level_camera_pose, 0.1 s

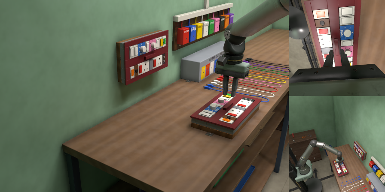R 316 440 1065, 0 100 0, -81 0 59, 20. Base. Camera 546, 0 39 92, 100 1 0
R579610516500600500419500559020 B500500500

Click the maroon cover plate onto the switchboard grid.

R580607515500600500419500559060
